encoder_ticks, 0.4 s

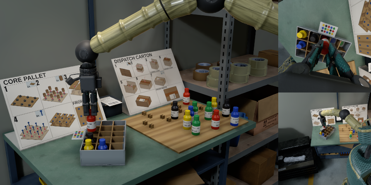R joints 115 -9 8 54 -4 -61 -8, 974 -42 171, -1 0 -100, 36 -93 0, 20. Torso joints 731. Base. Camera 368 1042 670, 33 -88 -33, -94 -35 0
3359,1949,2138,2664,2002,1350,1956,20,731,0,0,2048

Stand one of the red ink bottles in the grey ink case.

3341,1947,2136,2661,2001,1364,1957,15,731,0,0,2048
